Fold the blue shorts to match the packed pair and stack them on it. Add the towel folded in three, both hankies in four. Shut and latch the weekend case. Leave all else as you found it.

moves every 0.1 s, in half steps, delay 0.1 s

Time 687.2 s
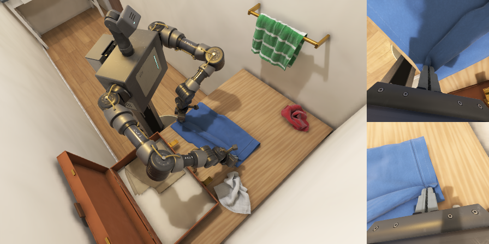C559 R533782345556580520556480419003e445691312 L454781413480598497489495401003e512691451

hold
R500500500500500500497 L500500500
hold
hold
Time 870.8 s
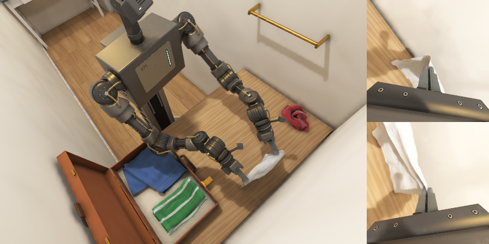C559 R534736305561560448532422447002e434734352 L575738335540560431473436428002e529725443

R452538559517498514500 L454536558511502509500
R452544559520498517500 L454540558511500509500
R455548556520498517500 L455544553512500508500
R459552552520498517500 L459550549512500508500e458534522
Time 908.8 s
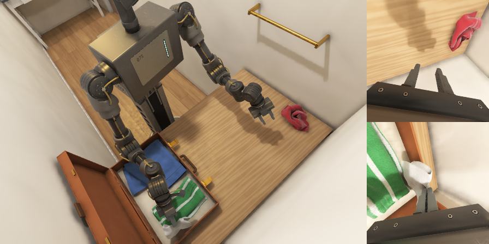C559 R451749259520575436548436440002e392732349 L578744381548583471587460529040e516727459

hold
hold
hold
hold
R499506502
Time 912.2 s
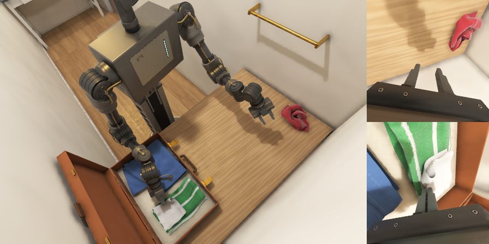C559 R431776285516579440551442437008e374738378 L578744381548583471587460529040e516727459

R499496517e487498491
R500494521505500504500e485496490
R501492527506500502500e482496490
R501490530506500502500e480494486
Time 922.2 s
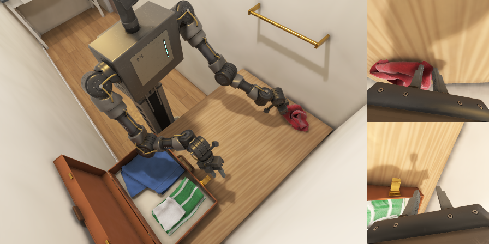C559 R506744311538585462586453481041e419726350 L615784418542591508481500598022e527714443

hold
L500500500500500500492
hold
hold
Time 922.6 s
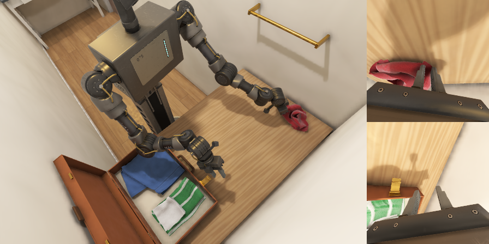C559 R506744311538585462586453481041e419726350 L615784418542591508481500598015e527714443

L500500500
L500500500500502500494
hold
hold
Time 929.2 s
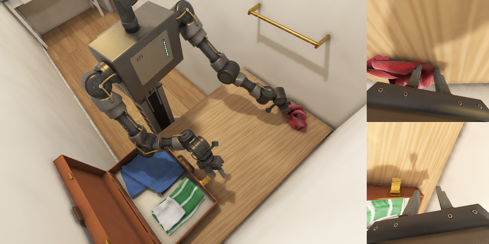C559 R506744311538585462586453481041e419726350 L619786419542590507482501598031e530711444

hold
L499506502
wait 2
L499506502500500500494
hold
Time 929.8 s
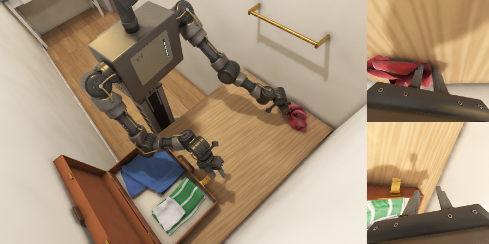C559 R506744311538585462586453481041e419726350 L619786419542590507482501598024e531711443

hold
hold
L499506502502500501494
hold
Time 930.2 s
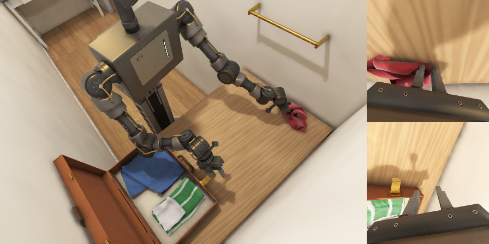C559 R506744311538585462586453481041e419726350 L619785419542590507482501598018e530711443

hold
hold
L497506503499500502496
hold
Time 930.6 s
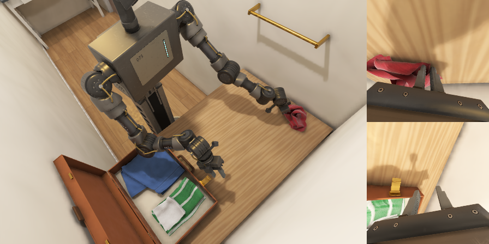C559 R506744311538585462586453481041e419726350 L619785419542590507482501598012e530711443

hold
L499506502502500501500
hold
hold
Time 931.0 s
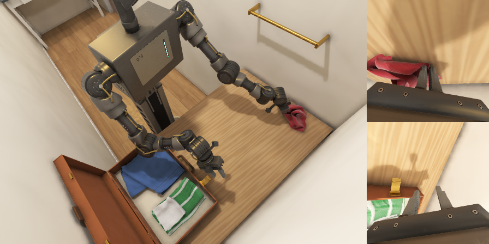C559 R506744311538585462586453481041e419726350 L619785419542590507482501598007e530711444

hold
L500508503
hold
L497506503
hold
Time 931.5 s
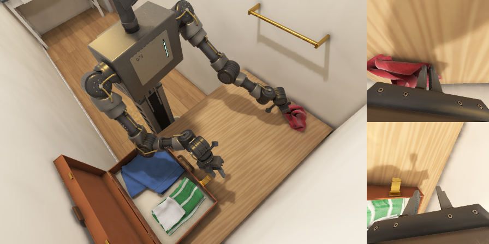C559 R506744311538585462586453481041e419726350 L619786419542590507482501598007e531711443

L499506502
hold
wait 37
L500508503500500500495
hold
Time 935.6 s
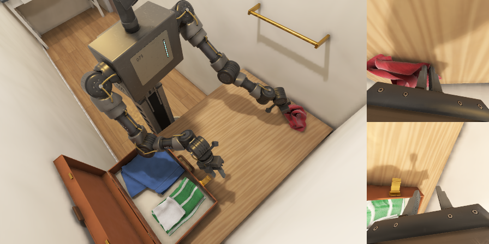C559 R506744311538585462586453481041e419726350 L619785419542590507482501598007e530711443

L499506502
hold
hold
hold
hold
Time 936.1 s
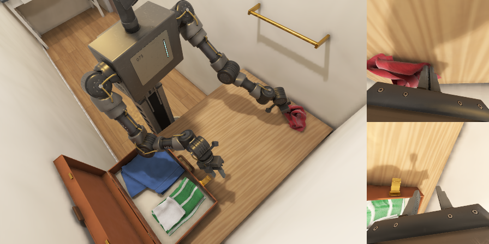C559 R506744311538585462586453481041e419726350 L619785419542590507482501598002e530711444

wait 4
Re492506506
Re488508508
Re485510511
Re482512511
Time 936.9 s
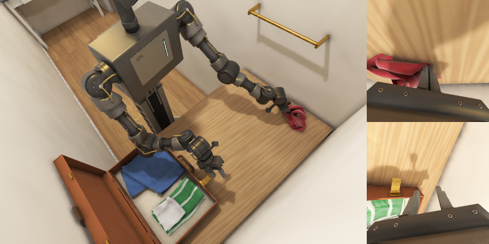C559 R506744311538585462586453481041e419726350 L619785419542590507482501598002e530711444

hold
hold
hold
hold
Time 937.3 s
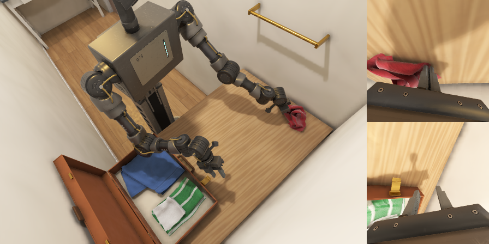C559 R506744311537585462586453481041e417728351 L619785419542590507482501598002e530711444

hold
Re507502511
hold
R497502500500498500500 L498494499501504498500
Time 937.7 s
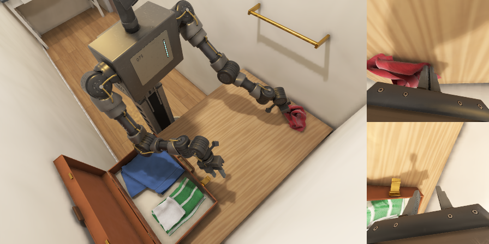C559 R506744311538585462586453481041e417728351 L619785419542590507482501598002e530711444

R496502499500496500500 L495480496501508496500
R496500499497492500500 L494460492501514493500
R493500499497490500500 L491442489501520490500
R490500499496488502500 L489428485502526486500
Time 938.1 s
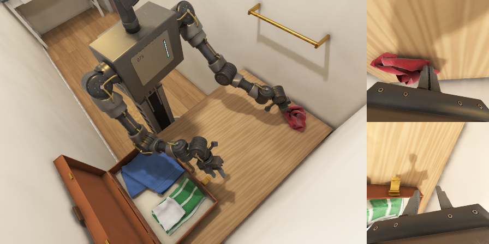C559 R506744311539584463587453485041e417729353 L618780418546589504489501599002e527715445

R491500498496486502500 L484422481500528484500
R493500499494486500500 L483422477500530484500
R493500499494486500500 L483426477500530484500
R491500498496486502500 L481430476499530483500
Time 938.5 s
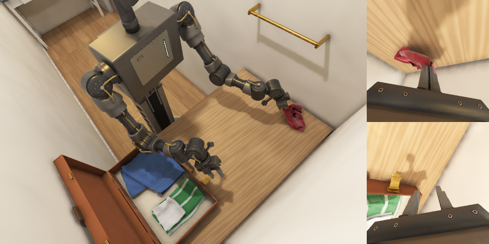C559 R504744311542583464588453494041e416730355 L615765414554584495509501600002e519723451

R491498498496486502500 L481434473494530482500
R491500498496488502500 L479438469491528482500
R491500498494488500500 L480440465490528481500
R491500498494488500500 L478442461490528481500
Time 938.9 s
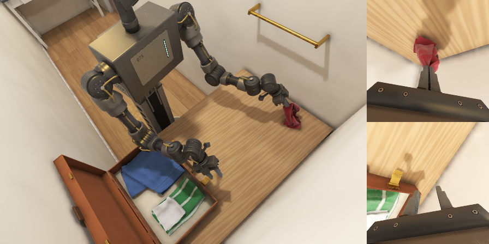C559 R502744310544583465589454504041e416731358 L611752409562576480528502596002e513727455

R491500498496488502500 L478444461490528481500
R491500498496488502500 L477444456489528482500
R491500498495488503500e505500510 L475446455489528482500
R491500498493488502500e503498505 L474448454490528481500
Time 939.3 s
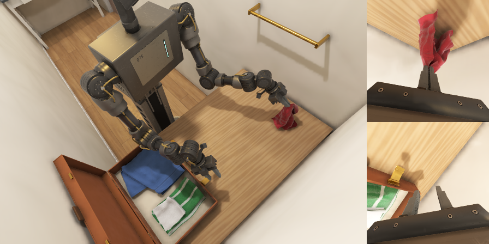C559 R501744310546582467589455513041e416732362 L606741401565566462547504588002e505730452

R491500498494488500500e505500510 L471452454490528481500
R491502498496488502500e506502518 L468452452490528481500e465490457
R493500499496486502500e507502519 L463452450489528482500e478494473
R494500500496486502500 L462452452490528484500e494498495
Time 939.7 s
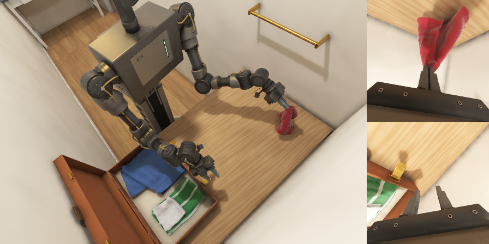C559 R499744309548582468588457522041e416732364 L600731391564555446563503578002e496729443

R494500500494488500500 L458454451490530484500e504502508
R494500500493488502500 L452456449489532485500e513500506
R493498496493490502500 L445458448488532490500e515494495
R494498498496488502500 L437458444487534494500e523494498
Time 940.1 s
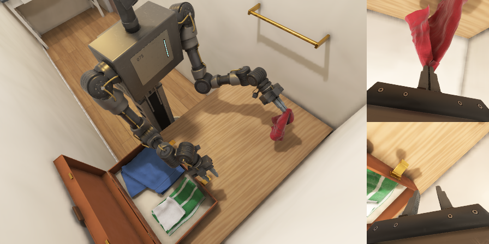C559 R498744309550581469586459532041e417732367 L591722382557544430577500563002e496729444

R494500498496490502500 L433460440488534495500e527492502
R497500500493490502500 L430462438488534498500
R496500499493490502500 L425462434487534497500
R494500498494488500500 L418462430488534495500e519494503
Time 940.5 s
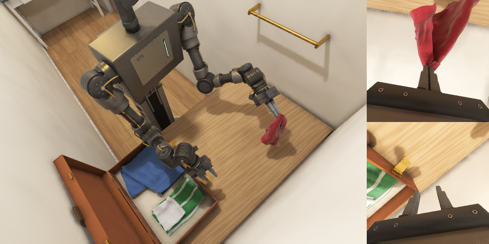C559 R497744309551580469584462539041e419732368 L578714371541536416589502545002e499727443

R493500499494488500500 L413464426488534495500e523500517
R494500500493490502500 L412464428490534497500e522500514
R496500502495490503500 L407466427487534497500e511496496
R497500500496490502500 L414470432490530497500e510494495
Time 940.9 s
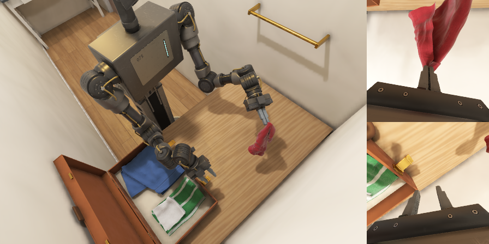C559 R496744309553579470581464547041e420732370 L560707356522528407597502523002e502727444

R498500499497492500500 L421476438490526497500e505494494
R498500499497494500500 L438480453493520496500
R498500499497496500500 L455486467494516498500
L476492482
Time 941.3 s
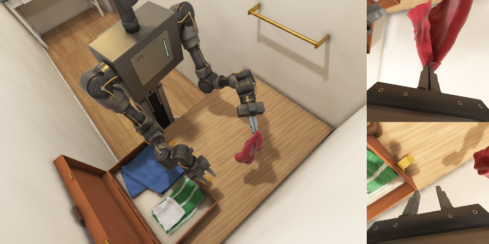C559 R495744309554579471578466552041e422732372 L546702345507522403600501507002e503726442

hold
hold
R499498502
hold
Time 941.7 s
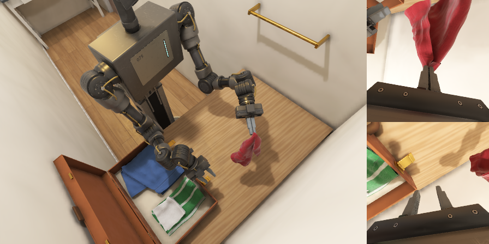C559 R495744309554579471578466553041e422732372 L544701344505521402600500505002e503725441

hold
hold
hold
hold
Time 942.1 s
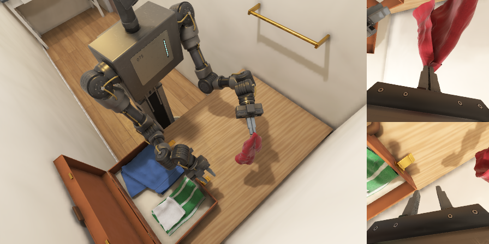C559 R495744309554579471578466553041e422732372 L544701344505521402600500505002e503725441

R500500500
hold
hold
hold
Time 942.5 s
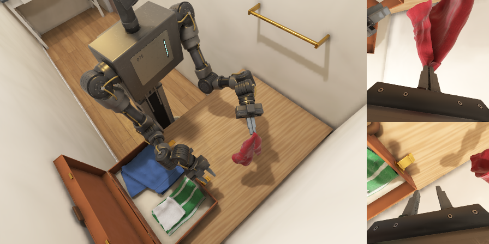C559 R495744309554579471578466553041e422732372 L544701344505521402600500505002e503725441

hold
hold
hold
hold
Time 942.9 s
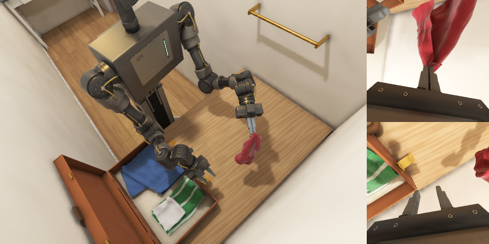C559 R495744309554579471578466553041e422732372 L544701344505521402600500505002e503725441

hold
hold
hold
hold
